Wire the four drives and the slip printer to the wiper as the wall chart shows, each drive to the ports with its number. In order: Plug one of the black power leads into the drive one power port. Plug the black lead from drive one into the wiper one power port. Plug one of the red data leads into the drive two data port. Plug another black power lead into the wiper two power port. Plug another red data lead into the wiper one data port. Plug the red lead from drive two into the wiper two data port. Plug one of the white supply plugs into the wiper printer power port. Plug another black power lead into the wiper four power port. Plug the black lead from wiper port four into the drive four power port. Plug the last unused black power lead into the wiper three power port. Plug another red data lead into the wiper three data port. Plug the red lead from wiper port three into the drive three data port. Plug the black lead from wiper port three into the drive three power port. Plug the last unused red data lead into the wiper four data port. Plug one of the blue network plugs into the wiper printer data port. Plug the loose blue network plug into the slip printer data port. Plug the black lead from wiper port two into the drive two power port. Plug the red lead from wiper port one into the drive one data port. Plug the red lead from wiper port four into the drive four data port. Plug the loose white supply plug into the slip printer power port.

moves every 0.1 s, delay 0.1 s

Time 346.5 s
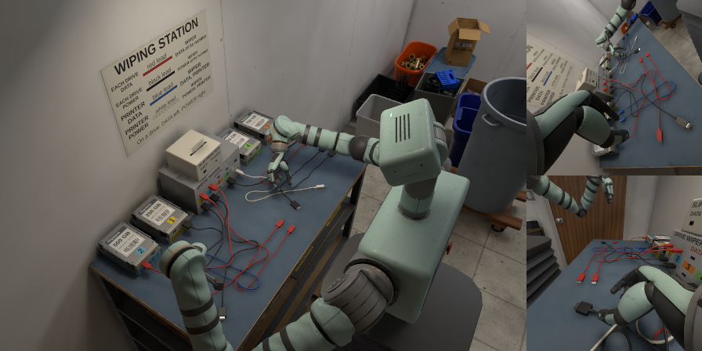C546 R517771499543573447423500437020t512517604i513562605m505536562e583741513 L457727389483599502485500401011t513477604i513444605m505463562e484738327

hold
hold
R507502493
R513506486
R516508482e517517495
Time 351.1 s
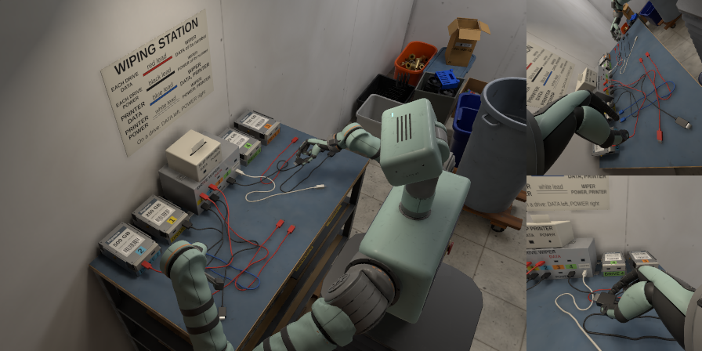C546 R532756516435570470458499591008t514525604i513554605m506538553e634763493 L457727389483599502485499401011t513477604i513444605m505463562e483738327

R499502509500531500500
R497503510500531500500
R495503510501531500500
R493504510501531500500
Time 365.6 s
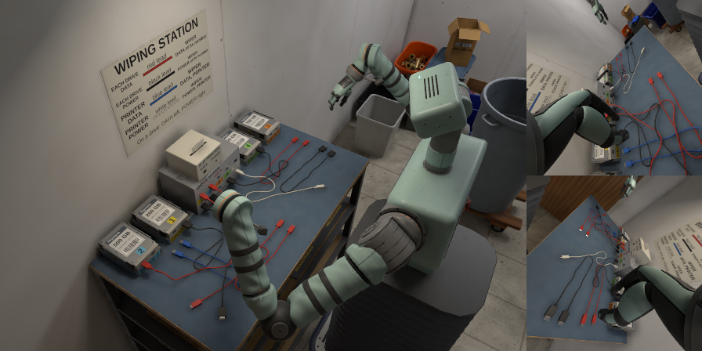C546 R569727559491598515415500448019t512517604i512561605m506536562e647732567 L484727430483599502485500401011t513477604i513444605m505463562e513738371

B499430500
B499430500
B499430500
B499431500
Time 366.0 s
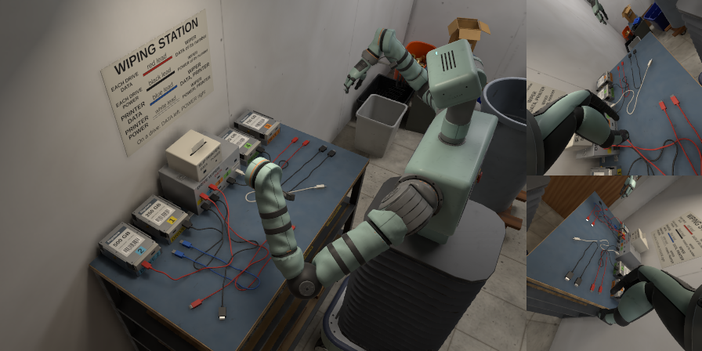C546 R586727585491598515415500448019t512517604i512561605m506536562e664732592 L502727456483599502485500401011t513477604i513444605m505463562e531738396

B499434500
B499437499
B499440499
B500445500
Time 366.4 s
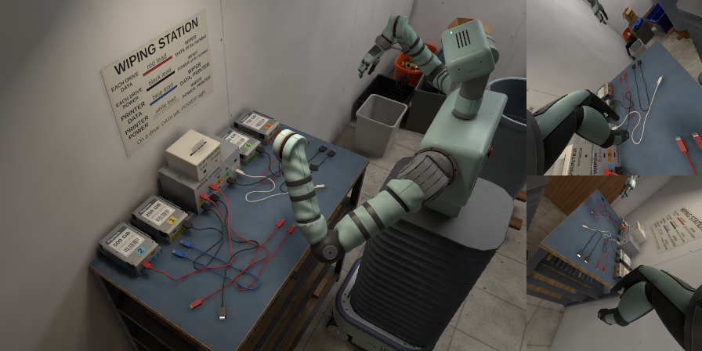C546 R603727610491598515415500448019t512517604i512561605m506536562e680732616 L519726480483599502485499401011t513477604i513444605m505463562e546738420

B500450500
B499456500
B499462500
B500469500
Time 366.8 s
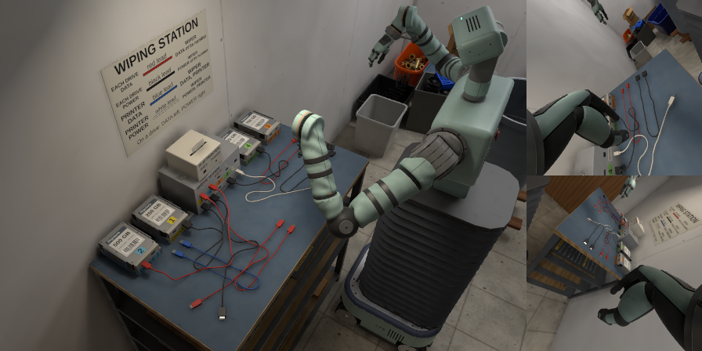C546 R615727627491598515415500448019t512517604i512561605m506536562e691732632 L531726498483599502485499401011t513477604i513444605m505463562e558738437

B500477500
B500484500
B500492500
hold
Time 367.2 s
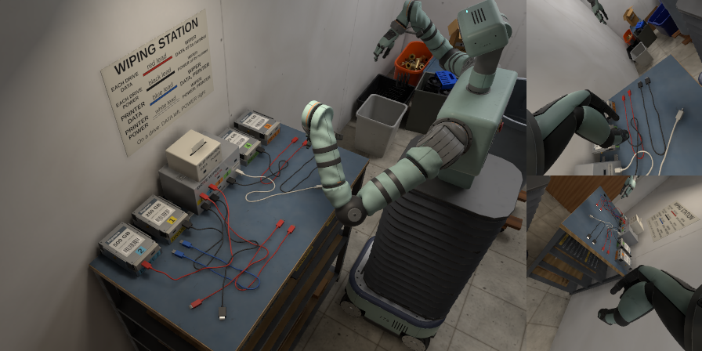C546 R620727635491598515415500448019t512517604i512561605m506536562e695732639 L536726506483599502485499401011t513477604i513444605m505463562e562738443

hold
hold
hold
hold
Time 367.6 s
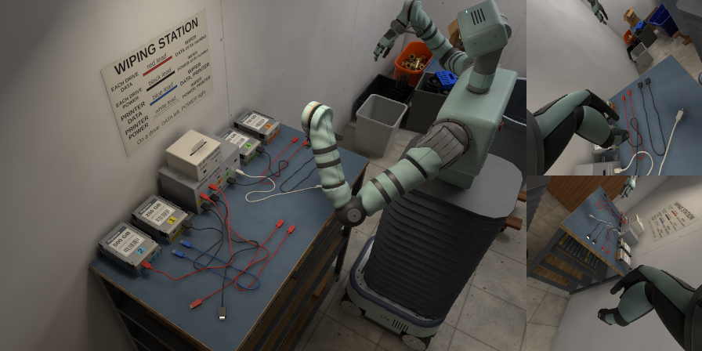C546 R620727634491598515415500448019t512517604i512561605m506536562e696732639 L535727505483599502485500401011t513477604i513444605m505463562e562738443

hold
Le500493492
Le501486482
Le502482479
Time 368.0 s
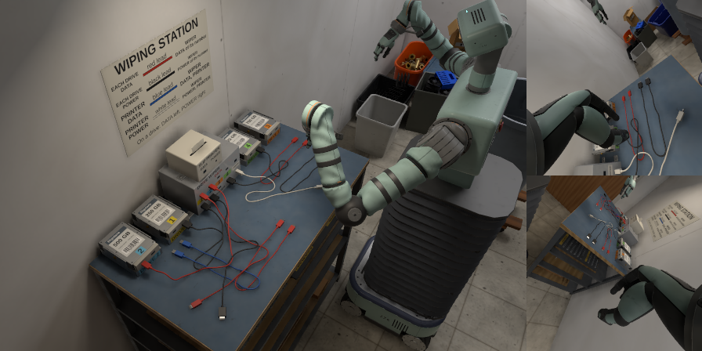C546 R620727635491598515415500448019t512517604i512561605m506536562e696732639 L536727505483599502485499401011t513477604i513444605m505463562e562735439

Le502481479
hold
hold
Le500498499
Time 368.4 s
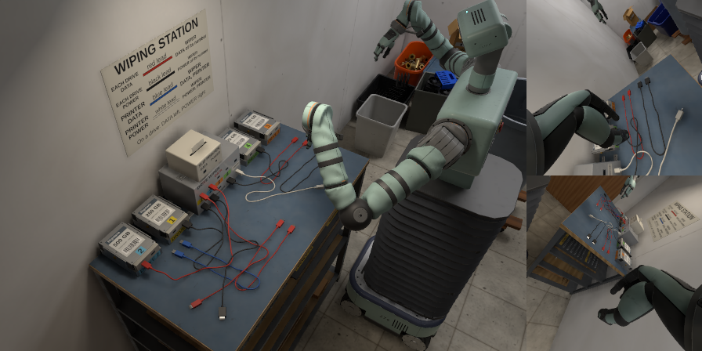C546 R620727634491598515415500448019t512517604i512561605m506536562e695732639 L536727505483599502485499401011t513477604i513444605m505463562e562730433

hold
hold
L504508509500496496500t500503500i500497500
L506518519500490491500t500507500i500494500
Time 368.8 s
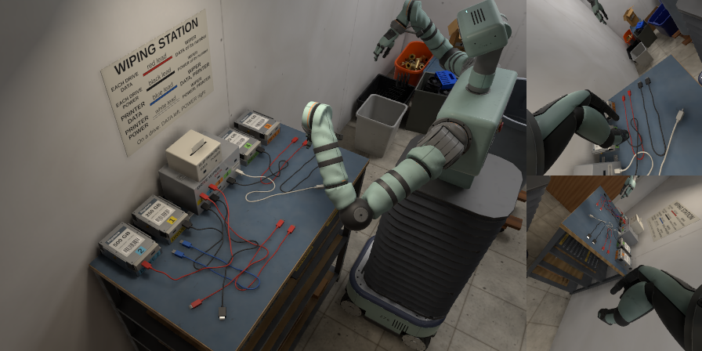C546 R620727635491598515415500448019t512517604i512561605m506536562e695732639 L536727506484599502486499401011t513477604i513444605m505463562e562730433

L508525527500485485500
L509529532501480481500e499518519
L509530533503477478500e502523520
L509528531505477477500e506525517
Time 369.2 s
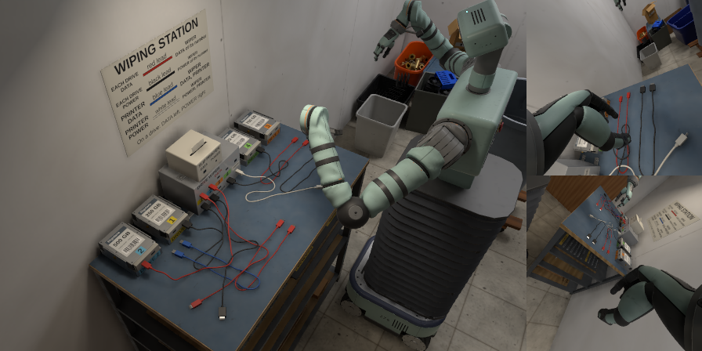C546 R620727635491598515415500448019t512517604i512561605m506536562e695732639 L540739518509600501512500401020t513484604i513438605m505463562e562737441

L508527528507476478500e512528515
L508527527509476479500e518533513
L509529527511476480500e524537513
L510530528513476481500e531541515
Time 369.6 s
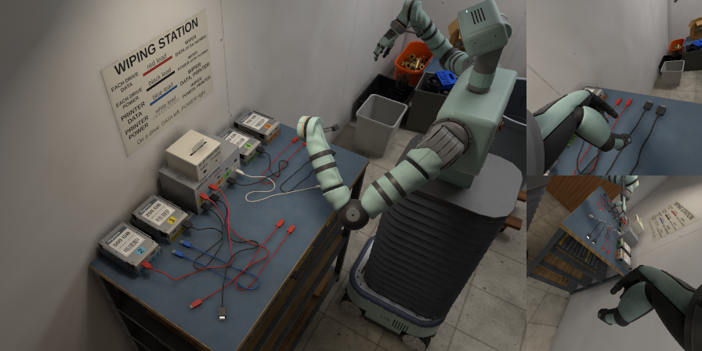C546 R620727635491598515415500448019t512517604i512561605m506536562e696732638 L544752532538590520546500411021t513484604i513438605m505463562e569750447

L510532528514477483500e538543518
L510534527514479485500e544541520
L508531521511483489500e541533517
L506525513508489493500
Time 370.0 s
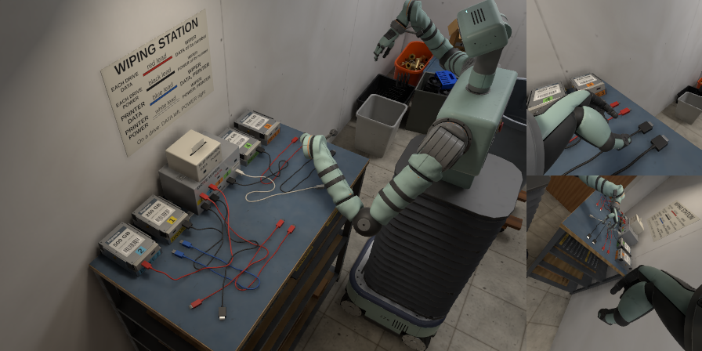C546 R620727635491598515415500448019t512517604i512561605m506536562e695732639 L548766545548572550572500430021t513484604i513438605m505463562e586767454

L504515505505494497500
hold
hold
hold
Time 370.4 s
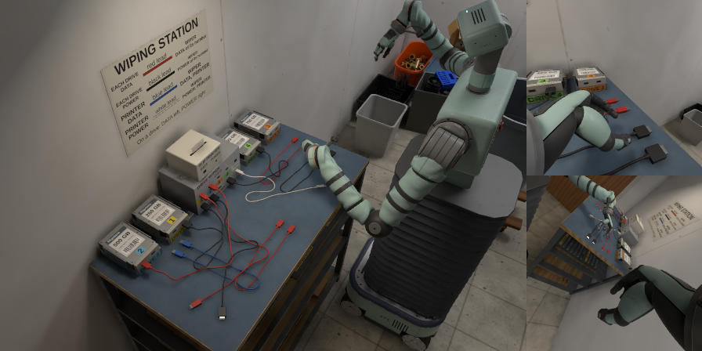C546 R620727635491598515415500448019t512517604i512561605m506536562e695732639 L549771548547567557577501436021t513484604i513438605m505463562e591770455

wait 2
L500498500
hold
L501499500
hold
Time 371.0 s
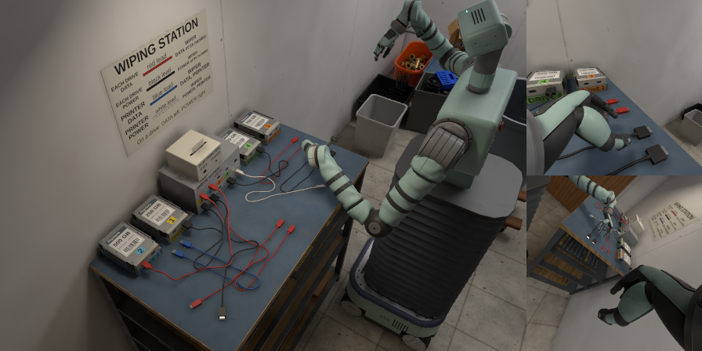C546 R620727635491598515415500448019t512517604i512561605m506536562e695732639 L549771548547567557577501436021t513484604i513438605m505463562e591770455

hold
hold
Le492494492
Le479483478
Le471473470
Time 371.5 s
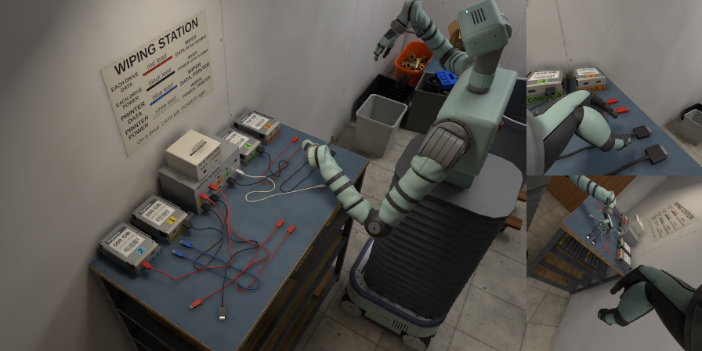C546 R620727635491598515415500448019t512517604i512561605m506536562e695732639 L550771548547567557577501436021t513484604i513438605m505463562e587767451

Le468467471
L500498499e469464475
Le470462480
Le471460485
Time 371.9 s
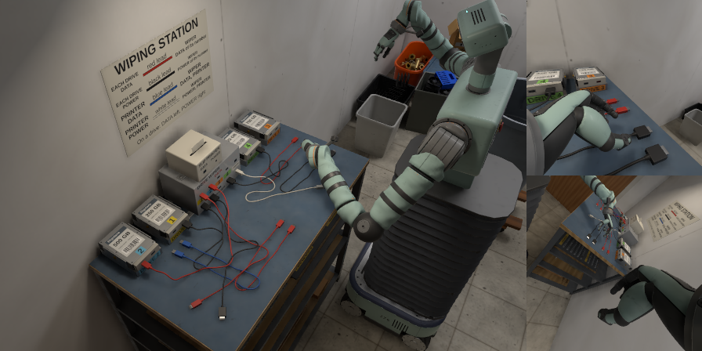C546 R620727635491598515415500448019t512517604i512561605m506536562e695732639 L549771548547567557577501436021t513484604i513438605m505463562e573751440

Le473460489
L500498498e482471495
Le492487498
hold
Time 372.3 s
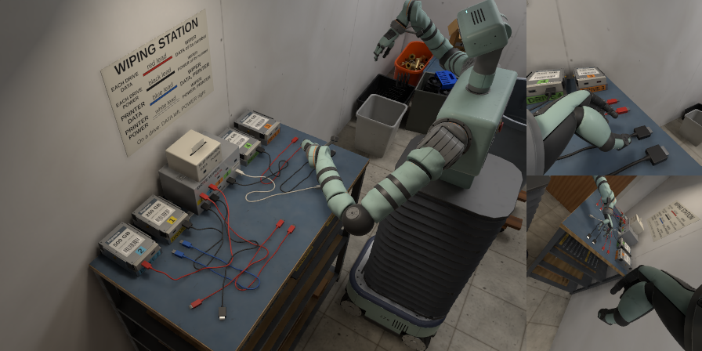C546 R620727635491598515415500448019t512517604i512561605m506536562e695732639 L549771548547567557577501436021t513484604i513438605m505463562e566739436

hold
hold
L506502507500501500500
L512505515500502499500
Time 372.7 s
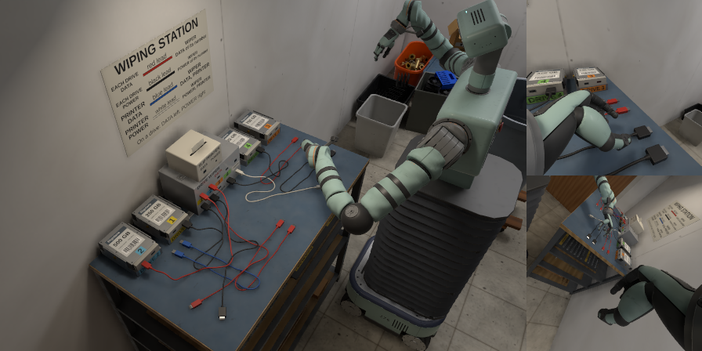C546 R620727635491598515415500448019t512517604i512561605m506536562e695732639 L550772548547567557577501436021t513484604i513438605m505463562e565740438

L514507519501503499500
L514510519501503499500
L512514515
L509516509
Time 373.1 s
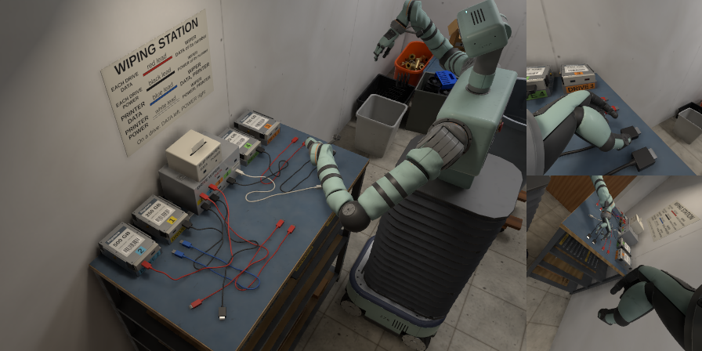C546 R620727635491598515415500448019t512517604i512561605m506536562e695732639 L555776557551566556574500433021t513484604i513438605m505463562e566746445

L505514504
L502511501
L501506500
hold
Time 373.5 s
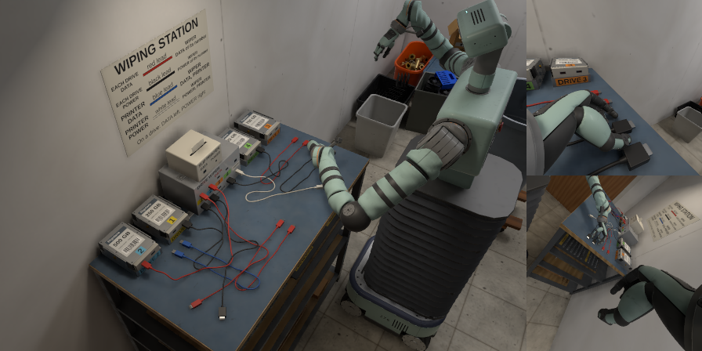C546 R620727635491598515415500448019t512517604i512561605m506536562e695732639 L557782559551566556574500433021t513484604i513438605m505463562e568749446

hold
Lt499497500i499503500
Lt499492500i499508500
Lt499496500i500504500
Lt500488498i501513497m500500498
